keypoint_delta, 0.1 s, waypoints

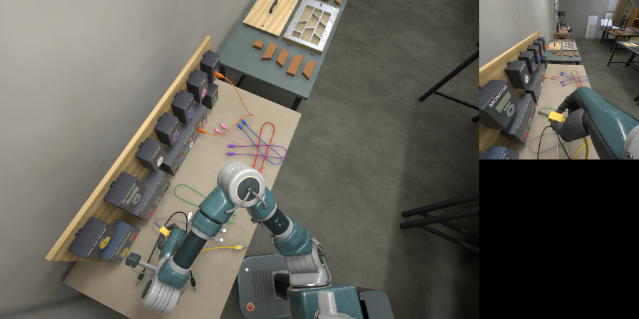R -165 814 90, -47 82 34, 61 2 79, 2, tips 17 36 124, 16 61 125, 7 45 63, -10 43 56, -22 42 50. Base. Camera 1211, 8 91 40, 100 -9 0

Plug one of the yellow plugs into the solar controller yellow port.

R503433542473487467458486465t505537480i507463478m500500500r500500500l500500500 B500500500
